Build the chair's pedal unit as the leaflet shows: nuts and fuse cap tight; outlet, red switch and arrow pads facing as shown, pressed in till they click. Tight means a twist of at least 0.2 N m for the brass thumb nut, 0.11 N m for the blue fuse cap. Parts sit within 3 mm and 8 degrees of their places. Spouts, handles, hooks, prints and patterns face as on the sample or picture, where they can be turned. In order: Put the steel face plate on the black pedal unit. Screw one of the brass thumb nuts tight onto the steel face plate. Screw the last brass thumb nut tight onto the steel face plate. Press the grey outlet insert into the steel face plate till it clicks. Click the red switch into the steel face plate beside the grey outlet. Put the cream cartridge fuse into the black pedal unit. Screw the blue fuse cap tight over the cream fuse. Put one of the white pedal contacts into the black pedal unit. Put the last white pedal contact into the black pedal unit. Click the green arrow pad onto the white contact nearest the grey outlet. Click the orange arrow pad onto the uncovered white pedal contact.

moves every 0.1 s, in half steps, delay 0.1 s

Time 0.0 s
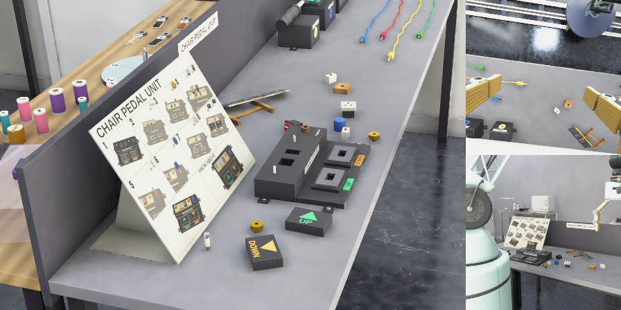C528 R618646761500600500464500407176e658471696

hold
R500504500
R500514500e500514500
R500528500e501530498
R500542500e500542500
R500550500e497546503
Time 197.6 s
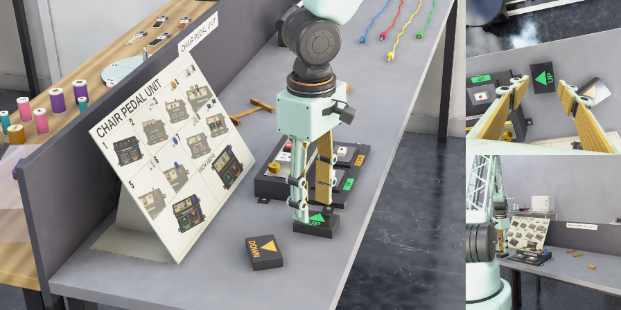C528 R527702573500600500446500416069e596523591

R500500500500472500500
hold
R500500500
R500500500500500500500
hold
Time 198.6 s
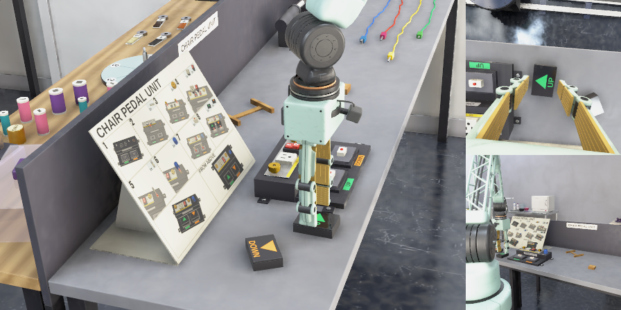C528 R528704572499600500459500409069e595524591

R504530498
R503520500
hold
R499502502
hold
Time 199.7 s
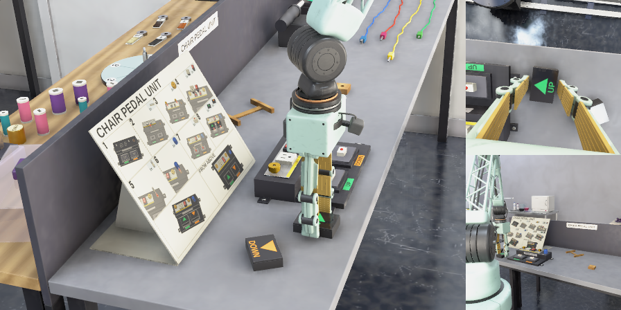C528 R529709572500600500460500408070e592527589

hold
R500500500500500500460
R500500500500500500460
R500500500500500500490
R500500500500500500490
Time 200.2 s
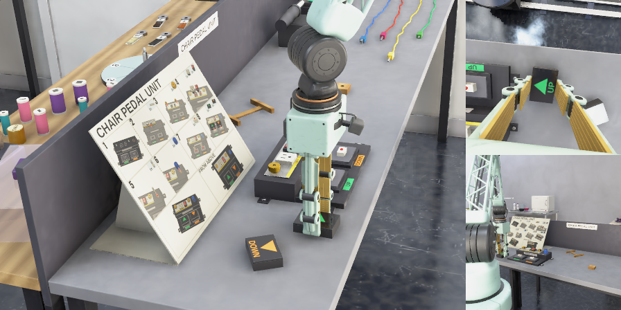C528 R529709572500600500460500408054e592527589

R500500500500500500490
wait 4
R500484503500498500500
R502466507500490500500
R509452526500468497500
R514452547500444497500
R515458559498432499500
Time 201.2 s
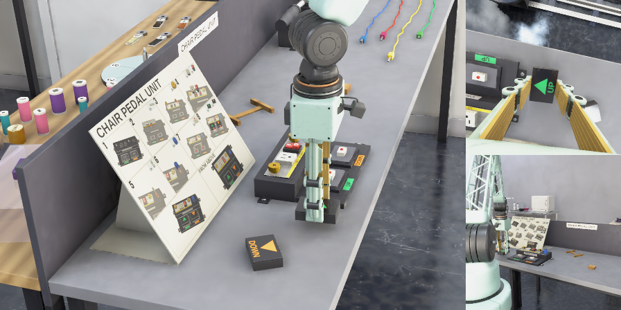C528 R530700577500600500484500401054e598521594

R516464557500430500500
R516478557501430498500
R518490558504432498500
R517498560503430500500
R518500558503430500500
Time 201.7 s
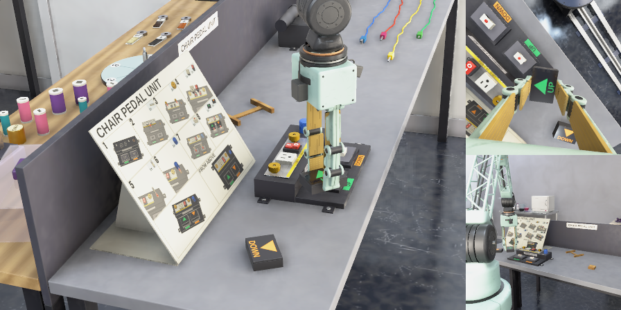C528 R535695593500600499548499412054e603514605

R517500560501430498500
R517500560501430498500
R516502557503434500500
R514514544502446501500
R509528532503462500500
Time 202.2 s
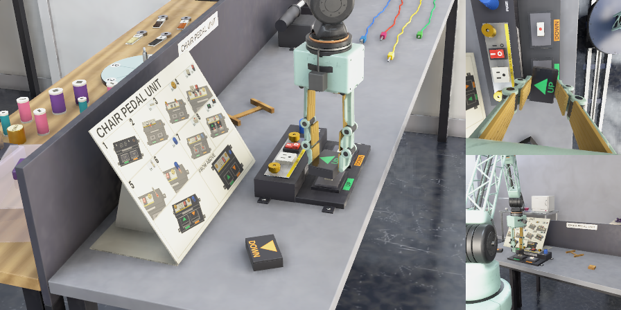C528 R539696609500600499590500457054e604513614

R502530515503480500500
R502524504
R501514498
hold
hold
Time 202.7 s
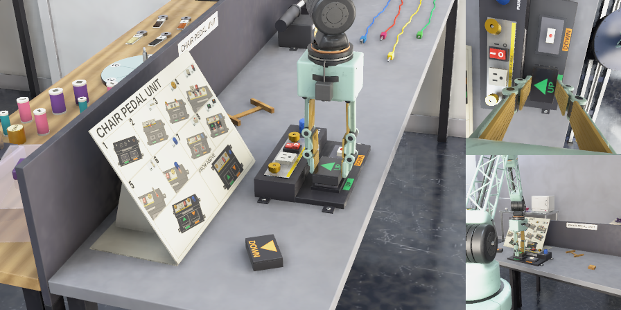C528 R540702611500600500594500465054e600516614

hold
R500504500
R500506500
R500510500
R502510501
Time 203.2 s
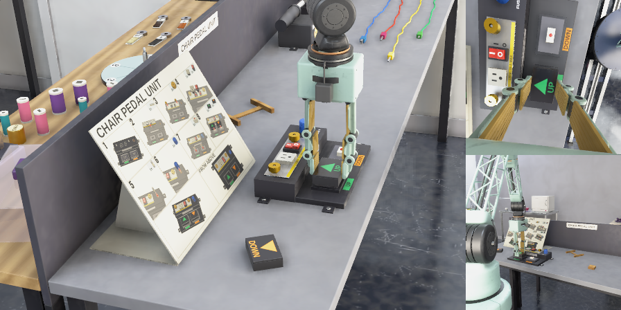C528 R540703611500600500594500465054e599517614

R500514500
R500518500
R500526500
R500534500
R500534500
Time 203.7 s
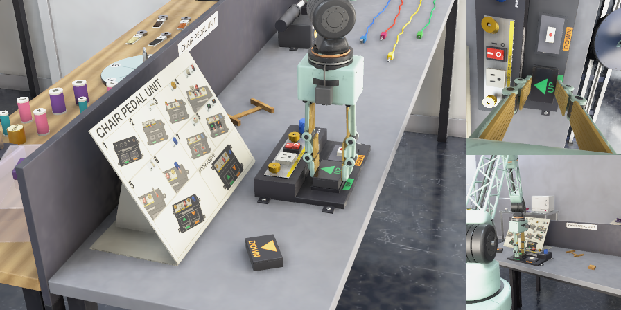C528 R540704611500600500594500465054e598517614

R500532500
R500522500
R500510500
R500506500
hold
hold
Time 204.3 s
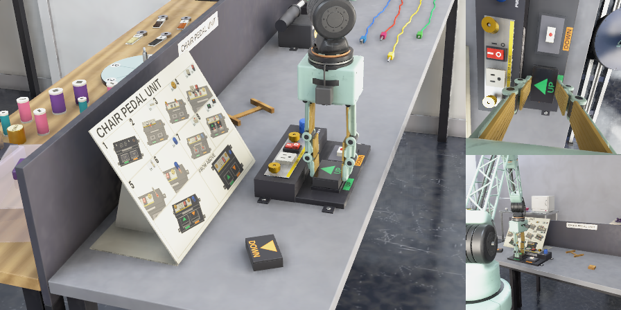C528 R540704611500600500594500465054e599517614

R500500500
hold
hold
hold
R500500500500500500511
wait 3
R500502500
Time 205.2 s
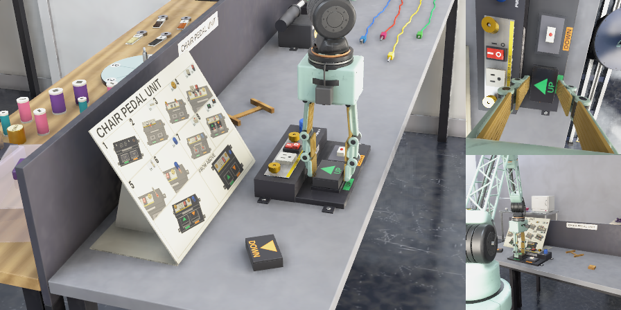C528 R540704611500600500594500465065e599517614

R500504500
R500498500
R500482500
R494468492500498500500
R480462469500492500500
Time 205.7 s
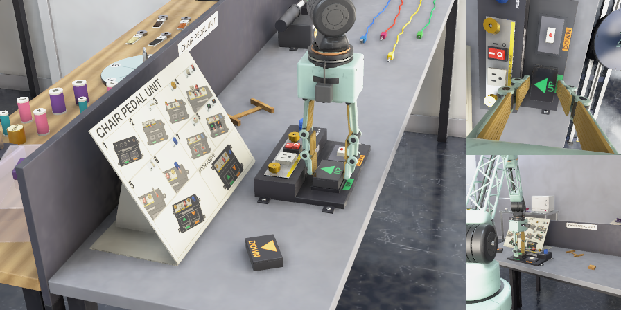C528 R539700610500600500594500465065e601515614

R462466443501486498500
R449476418501482498500
R440488405500478500500
R437494399500476500500
R435496401499476502500
